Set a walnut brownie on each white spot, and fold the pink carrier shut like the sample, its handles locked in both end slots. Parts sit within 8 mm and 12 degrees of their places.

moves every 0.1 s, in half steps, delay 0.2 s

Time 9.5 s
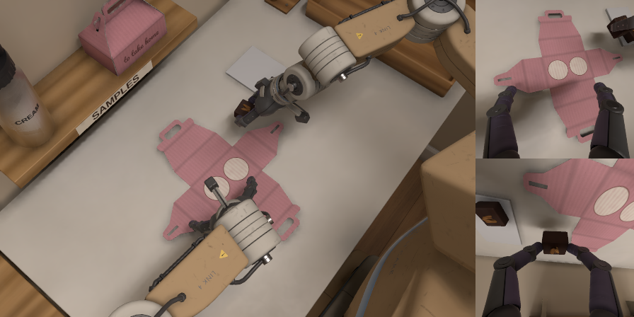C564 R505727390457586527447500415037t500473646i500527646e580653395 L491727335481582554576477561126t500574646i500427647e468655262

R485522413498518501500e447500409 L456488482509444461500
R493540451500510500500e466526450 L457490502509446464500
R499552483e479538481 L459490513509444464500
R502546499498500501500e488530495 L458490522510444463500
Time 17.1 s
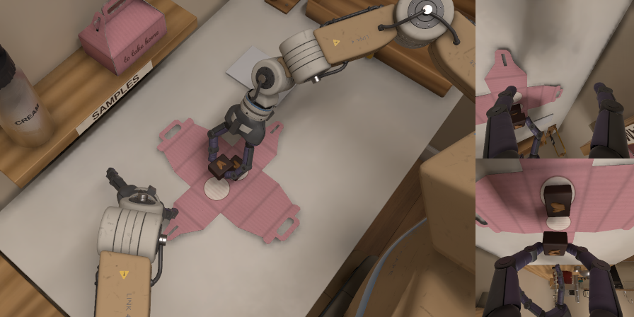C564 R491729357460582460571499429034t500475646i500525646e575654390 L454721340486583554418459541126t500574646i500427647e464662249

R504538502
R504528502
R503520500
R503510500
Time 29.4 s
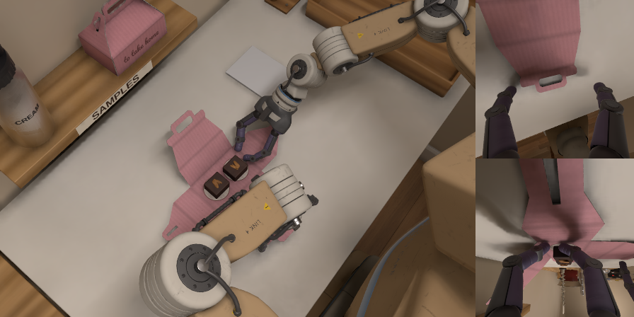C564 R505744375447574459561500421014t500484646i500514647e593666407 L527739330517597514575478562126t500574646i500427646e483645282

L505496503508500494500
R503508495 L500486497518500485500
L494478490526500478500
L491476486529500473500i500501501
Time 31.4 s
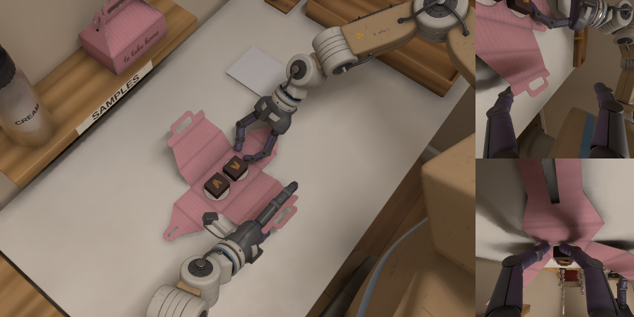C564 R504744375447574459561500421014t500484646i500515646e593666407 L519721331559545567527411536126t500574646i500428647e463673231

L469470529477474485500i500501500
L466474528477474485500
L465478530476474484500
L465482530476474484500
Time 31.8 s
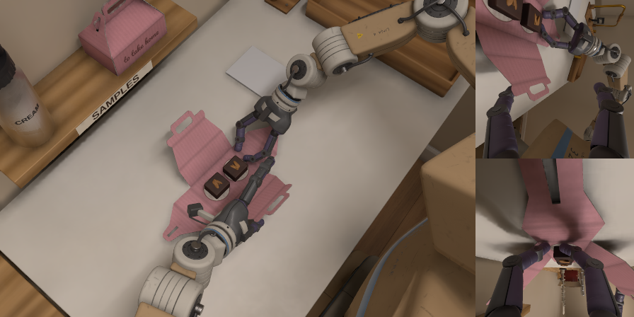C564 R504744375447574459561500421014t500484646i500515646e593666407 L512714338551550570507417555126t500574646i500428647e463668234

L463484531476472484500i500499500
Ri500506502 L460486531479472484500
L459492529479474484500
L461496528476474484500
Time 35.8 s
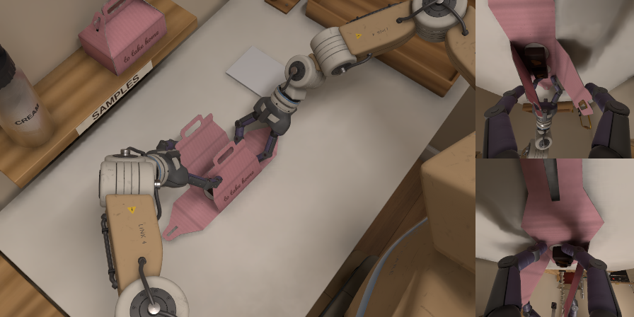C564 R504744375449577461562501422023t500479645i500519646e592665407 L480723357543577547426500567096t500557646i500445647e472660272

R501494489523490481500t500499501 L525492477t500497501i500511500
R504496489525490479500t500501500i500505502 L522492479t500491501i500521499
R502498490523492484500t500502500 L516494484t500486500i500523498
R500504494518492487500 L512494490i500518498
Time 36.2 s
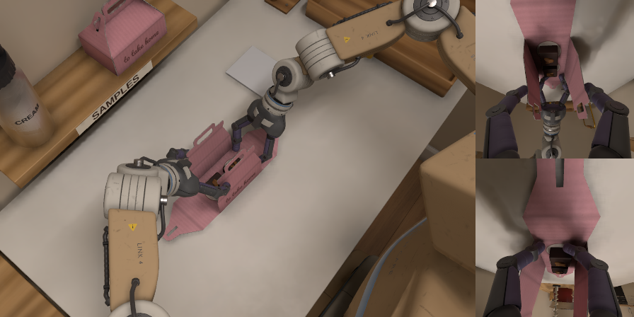C564 R505744374462588470568504427029t500476647i500522646e584658400 L485722353543577547426500567086t500555647i500452647e468660264

R499506496512494490500 L508494494t500491499i500509499
Ri500505502 L506492498t500495499i500503500
Rt500499500 Li500500501
R503506497 Lt500495500i500502501
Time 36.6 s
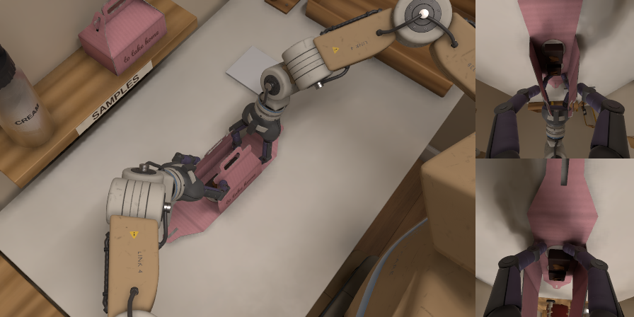C564 R505744373472594479572506431025t500479646i500521646e577654392 L487721351543577547426500568057t500542646i500469645e467660262

Rt500499500 Lt500497500
Rt500499500i500508503
Lt500498500i500503500
Rt500499500i500509503
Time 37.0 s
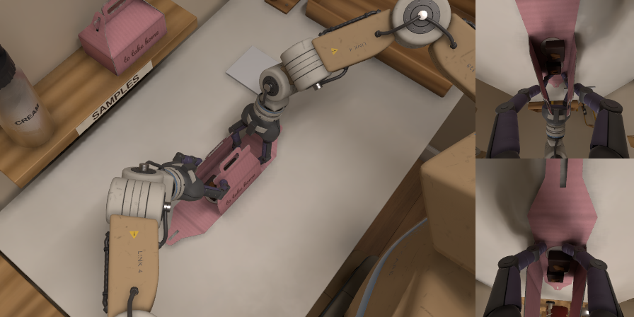C564 R505744373472594479572506431024t500479646i500519646e576653392 L487721351543577547426500568052t500538646i500470646e468660262

Rt500499500
Ri500510503
Lt500499500
hold
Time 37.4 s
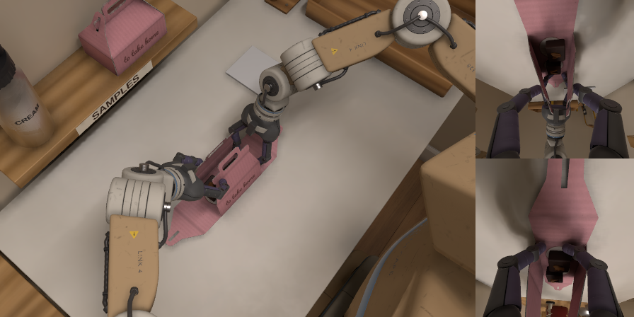C564 R505744373472594479572506431026t500478646i500520646e576653391 L487721351543577547426500568049t500537646i500471646e468660262

Ri500510503 L504496499
hold
hold
L503498500
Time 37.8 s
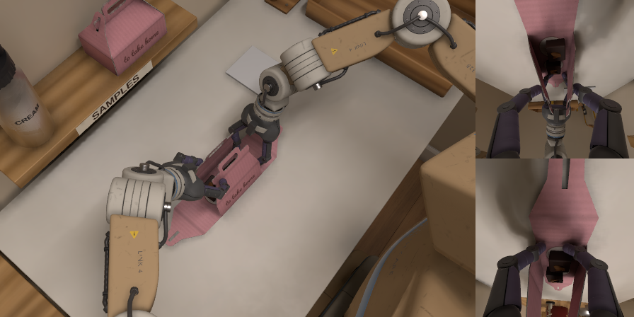C564 R505744373472594479572506431026t500478646i500521646e576653391 L487721351543577547426500568049t500537646i500472646e468660262

R504506499i500510504
R506508500492500509500i500511504 Lt500499500i500499500
R507508502481500518500 Li500496500
R508510504477500522500t500501500 L498498494i500494500
R508510504477500522500 L491498486t500499500i500494500
R506510500486500514500 L487500482
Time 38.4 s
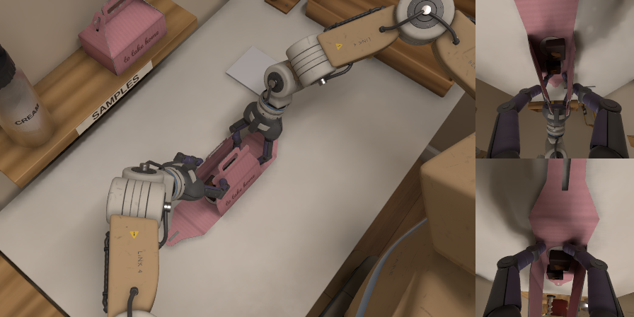C564 R505744373466590473571506430027t500477646i500521646e580655396 L487721351543577547426500568049t500536646i500471647e468660262

L486500480
R503508497i500511503 L486500480
R503508497500500500500 L486502480
L486506480
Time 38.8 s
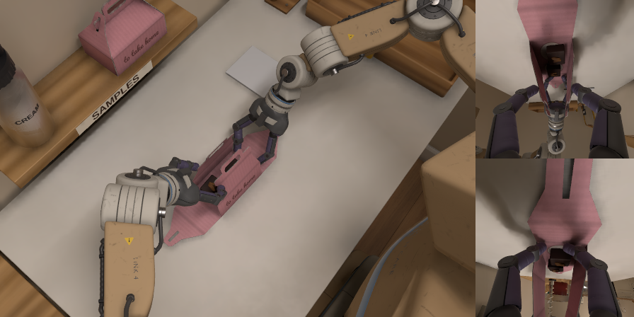C564 R505744374458583464571505430026t500478646i500521647e587660403 L484721348543577547426500568055t500536646i500465647e467660259

L489512481
L494508487
hold
hold
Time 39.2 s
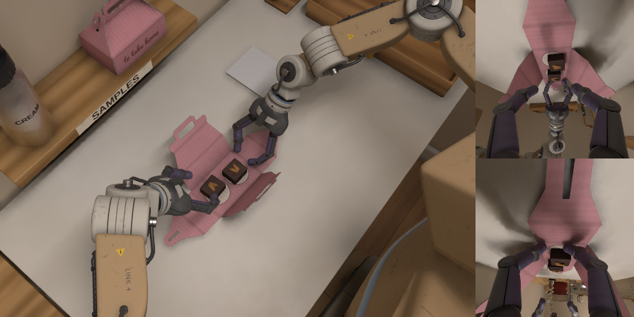C564 R505744374458583463571505430027t500478646i500522647e587660403 L481723344543577547426500568054t500536646i500465646e466661256

R505500496 L510516512500496500500
R505494496498498501500 L519536523500492500500
R502494493491494502500 L525544526500490500500
R501496492487490503500i500506501 L522542523500490500500
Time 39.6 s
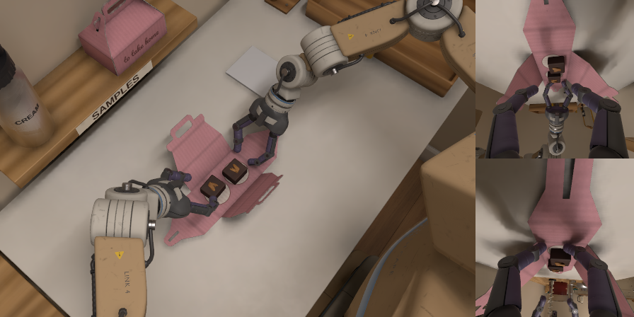C564 R505744374458583463571505430027t500478646i500522647e587660403 L481725344543577548426500567054t500536646i500465646e465662256

R501500492488492502500i500502500 L520540520500492500500
R500506494493496501500i500496499 L516538516501494502500
R502510496i500492498 L511532509
R503512497i500491498 L509528505
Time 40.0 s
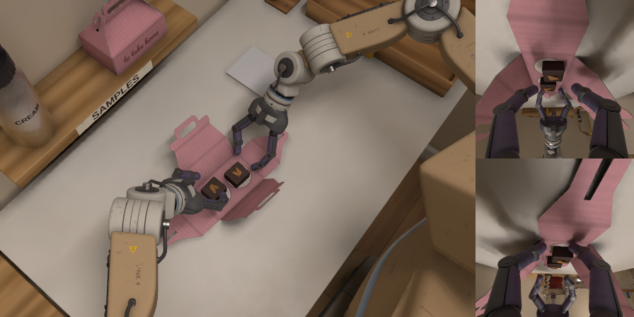C564 R505744372460580455575500433036t500478646i500531649e587663403 L485735350540577550421501562054t500536646i500465646e466669260

R503512500i500491498 L507522505
Ri500491498 L503516503
Rt500504499 L501508502
Rt500508497i500485495
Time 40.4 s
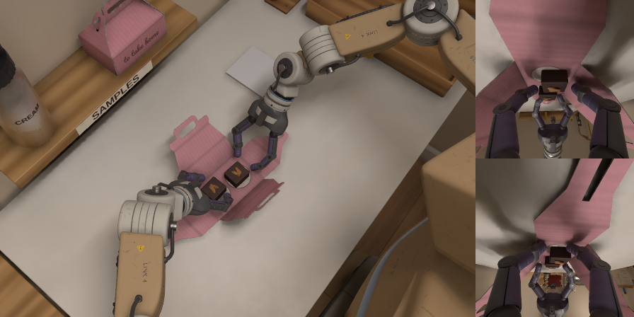C564 R506744371460579453575499434032t500478646i500527647e587664403 L487741352539577551421500561054t500536646i500465646e467673262

Rt500512496i500481493
Rt500510497i500485495
Rt500494503i500508504
R506504498t500486504i500515505 Lt500494500i500506500
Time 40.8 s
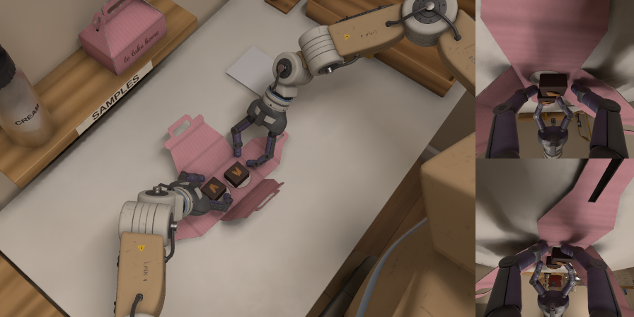C564 R505745372459579454575500434014t500483644i500514643e587664403 L487743352539577551421500561054t500535646i500465646e467674262

R503500497t500483505i500515505 L502498496500504500500t500488500i500512500
R499498498t500483504i500510502 L503498495500506500500t500495500i500505500
R497494500t500486503i500507502 L502498496500506500500t500496499i500506499
R498488501i500503501 L502496496500504500500t500497499i500505499
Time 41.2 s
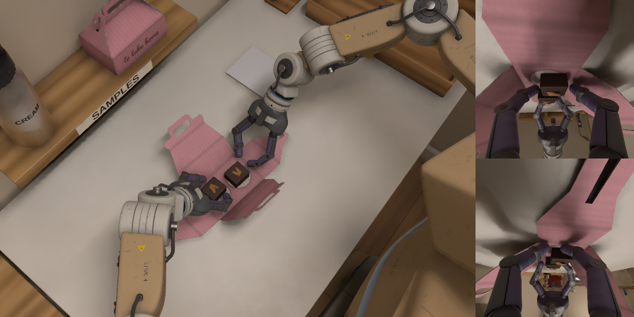C564 R505745372459579454575500434021t500481645i500519645e587664403 L487743352539577551421500562045t500530646i500469647e467674262

R500482500i500501500 Li500506499
R503480497t500504499i500499500 L503496497
R509484492500504500500t500507499
R512490490500508500500t500508499 Lt500496499
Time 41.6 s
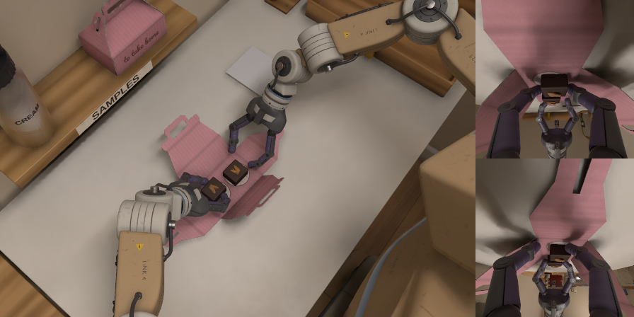C564 R504743372460579454575500434041t500468648i500525647e587663403 L487743351541577549423500564037t500527646i500473646e467674262

R514494488500510500500e509494505 L505496496
R514498486500508500500e508494506 L506494495500502500500
L508494494500510500500
R505498496500502500500 L506496492500516500500
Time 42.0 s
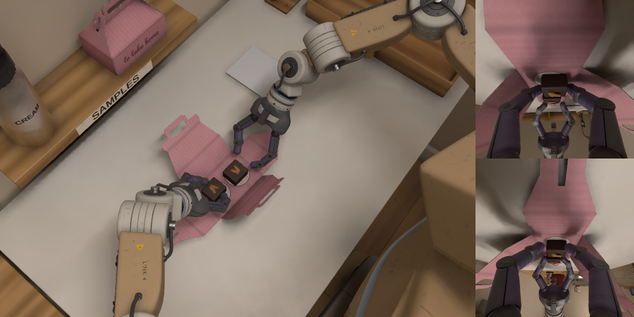C564 R506741370458579456572500430032t500475647i500524647e589661404 L488743351541577549423500564035t500526646i500474646e467673262

L508498494500514500500
L508502494
L505500496500502500500
L503498497
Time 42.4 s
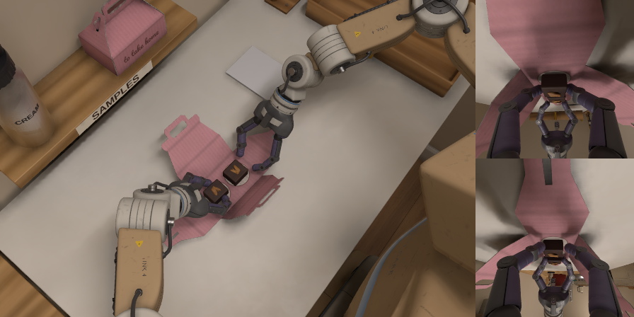C564 R507741369457579457570500429031t500476647i500524647e590660405 L489742350545577546429500570035t500525646i500474646e467672264

hold
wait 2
R500500503497494503500t500502499i500498499 L502498499t500498500
R498504507497490505500i500498500 L499494498t500499500i500501500
R500510506497492505500 L496478495t500501500i500499500
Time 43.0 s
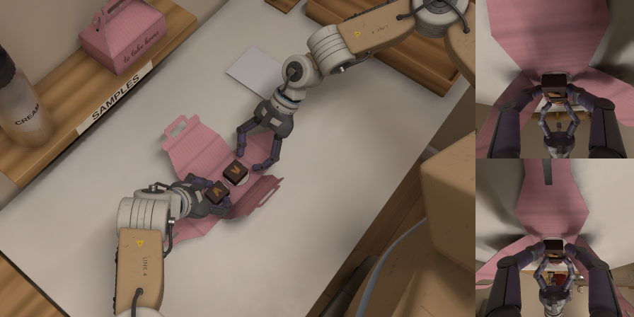C564 R507741369457579457570500429031t500476647i500524647e590660405 L489743350546577545430500571034t500525645i500475646e467673264

R503512503 L492458491t500503500i500496500
R503512500 L488446489t500506500i500495500
R502512499 L483444489502500499500t500517500i500484500
R502512499 L460462492507494496500t500527500i500473500
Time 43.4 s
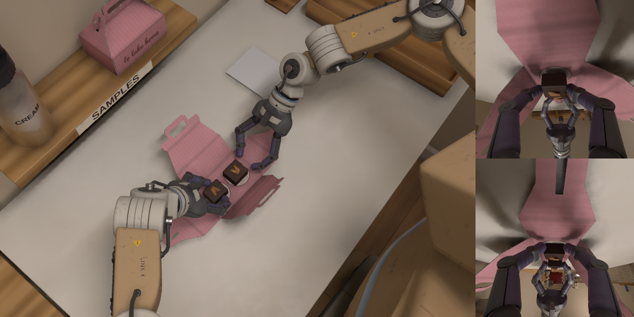C564 R507743370457577453574500433028t500478646i500522647e590663405 L488738349546577545430500571037t500527646i500473646e467670262

R502510499 L435482494515488496500t500535500i500465500
R502512499 L421496496518486493500t500531500i500470500
Rt500499501 L423502502518486493500i500478499
Ri500499500 L439512520512490495500t500508500
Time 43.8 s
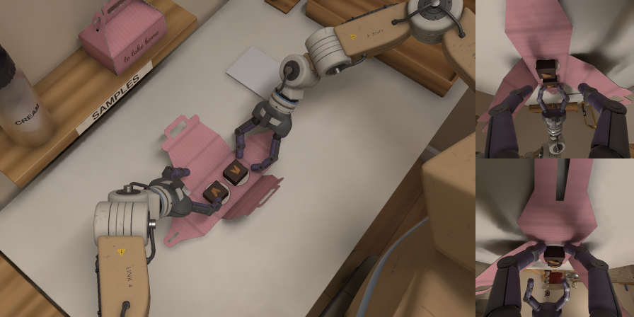C564 R507744370456576452574500433028t500478645i500522646e589664405 L479730347545573552426497568088t500553647i500449647e465668258

R504510499502500499500t500502500i500495499 L460520539t500504500
L470524551
L477522551t500501500
R503510497 L499510543
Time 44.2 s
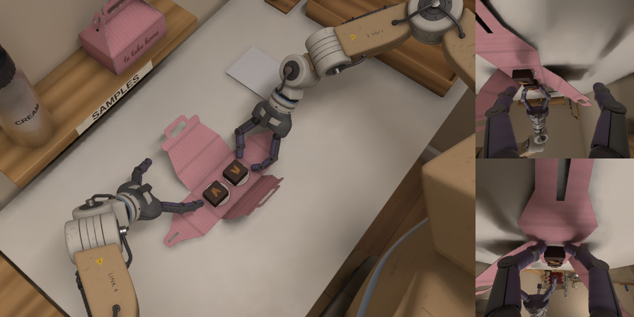C564 R507744370456576452574500433028t500478646i500523646e590665405 L465733352544566560422495562126t500573646i500427646e467672262

L524498535
L536488522
L540478511498500501500
L537464495497500500500
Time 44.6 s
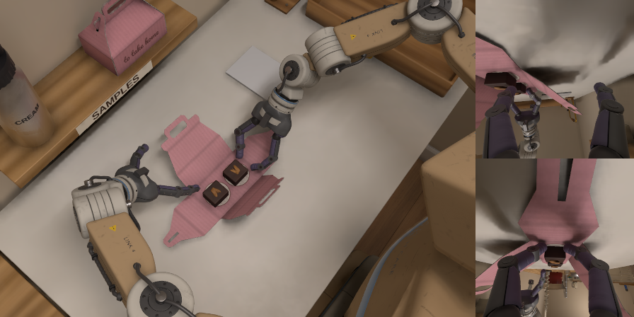C564 R506745370456576452574500433027t500479645i500522646e589665405 L464736362544567560422495562126t500574646i500427646e473674276

L533456480493502498500
L532454470488504495500
L535456468484504493500
L539460465482504491500
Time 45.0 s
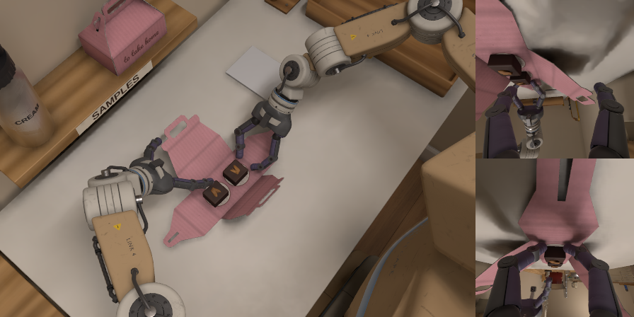C564 R506745370456576452574500433026t500479645i500522646e590665405 L472730362544568558422497563126t500574646i500427646e470670271

L540462464482506491500
L540468461482506491500
L542474460484506493500
L542480460485506494500
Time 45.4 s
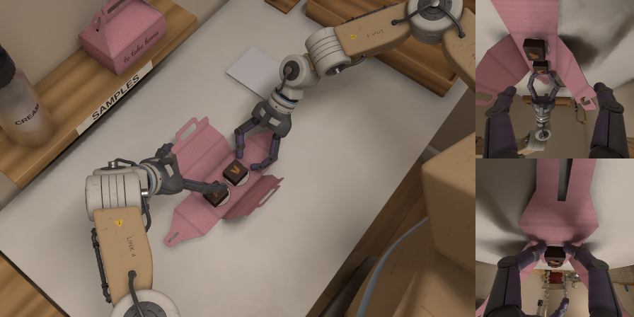C564 R506745370456576452574501433026t500479645i500521646e589665405 L479721354550572548424509565126t500574646i500427646e470663268

L543486461486504496500
L545494460492502496500e491498471
L543504461499502498500e485510460
L537510466504502505500t500499500e485516460
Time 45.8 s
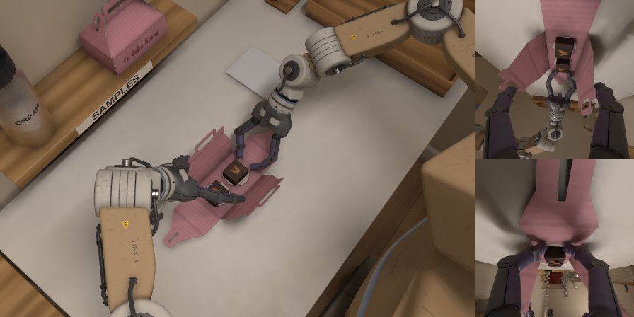C564 R506745370456576452574501433026t500479645i500521646e589665405 L488717346554575538427519565126t500574646i500427646e469659264

L529516473510502512500
L522520479517500517500
L514520488521500522500
L506512495514500514500
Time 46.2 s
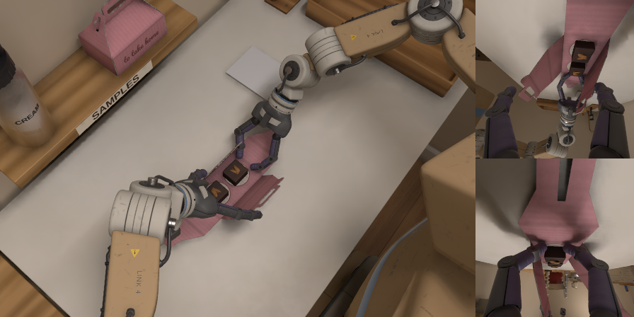C564 R506745370456576452574501433026t500479645i500521646e590665405 L496720339551576540427514566126t500574646i500427646e465662255

hold
hold
hold
hold
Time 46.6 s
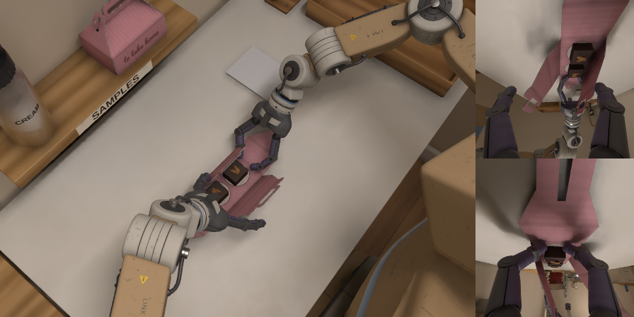C564 R506745370456576453574501433025t500479645i500521646e590665405 L497723337543576548426500567126t500574646i500427646e464665248

hold
Rt500504499i500493499 L496496508t500495500i500513500
Ri500492498 L491494518t500499500
L487494522t500501500i500512500
Ri500497500 L483494520i500511500
Rt500496502i500508503 L481494518t500496501i500503501
